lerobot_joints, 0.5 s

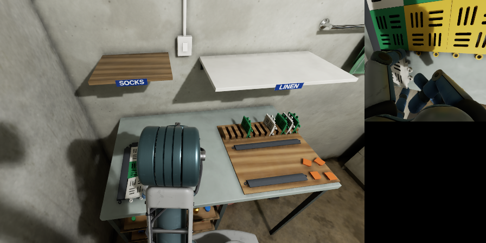R joints -84 95 19 122 -19 40 139, 395 199 859, -2 26 -97, -73 -66 -16, 35, tips 0 -71 158, -24 0 96, 0 -17 125, -74 0 160. Torso joints 562. Base. Camera 22 151 1541, 73 -11 -67, -15 -99 0
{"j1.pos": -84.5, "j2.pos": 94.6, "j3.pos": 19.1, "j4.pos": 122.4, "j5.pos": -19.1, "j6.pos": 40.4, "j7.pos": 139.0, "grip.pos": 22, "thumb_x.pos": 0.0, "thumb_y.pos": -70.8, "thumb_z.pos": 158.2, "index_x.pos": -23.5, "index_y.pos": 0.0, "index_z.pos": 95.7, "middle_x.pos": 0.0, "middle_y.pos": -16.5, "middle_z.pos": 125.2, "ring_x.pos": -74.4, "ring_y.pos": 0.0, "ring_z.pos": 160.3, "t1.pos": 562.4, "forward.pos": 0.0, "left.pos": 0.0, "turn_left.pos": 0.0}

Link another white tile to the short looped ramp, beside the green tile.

{"j1.pos": -83.3, "j2.pos": 95.6, "j3.pos": 20.3, "j4.pos": 122.8, "j5.pos": -21.5, "j6.pos": 39.3, "j7.pos": 137.4, "grip.pos": 13, "thumb_x.pos": 0.0, "thumb_y.pos": -60.5, "thumb_z.pos": 158.5, "index_x.pos": -23.2, "index_y.pos": 0.0, "index_z.pos": 97.9, "middle_x.pos": 0.0, "middle_y.pos": -19.6, "middle_z.pos": 120.8, "ring_x.pos": -57.1, "ring_y.pos": 0.0, "ring_z.pos": 161.7, "t1.pos": 562.4, "forward.pos": -0.1, "left.pos": 0.0, "turn_left.pos": 0.0}
